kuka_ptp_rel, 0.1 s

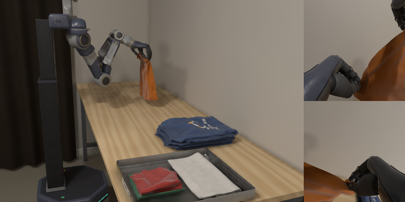R joints -29 35 7 117 -38 -94 15, 524 -149 358, 40 -13 -91, 86 -29 42, 0, tips 17 37 126, 21 55 127, 3 50 127, -13 47 121, -28 49 109. L joints 30 46 -46 117 28 -81 18, 531 87 358, 39 -16 -91, -84 35 -42, 0, tips 15 -36 125, 21 -49 125, 5 -47 124, -13 -47 122, -28 -49 109. Torso joints 680. Base. Camera -30 -1883 577, 31 91 -27, 95 -31 2

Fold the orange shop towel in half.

R: GRIP(0.0)
